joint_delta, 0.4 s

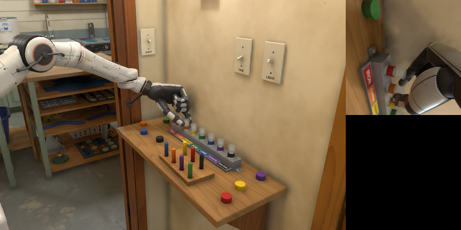R joints -18 56 62 -91 60 22, 878 40 69, 9 -80 -60, 99 11 0, 8, tips 22 45 177, 22 87 179, 9 62 93, -14 60 83, -31 58 75. Torso joints 483. Camera 161 -786 528, 58 73 -37, 78 -62 -1

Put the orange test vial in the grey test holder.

R500494503502501496507t500494500i499506500m500500502r500499501l500500501
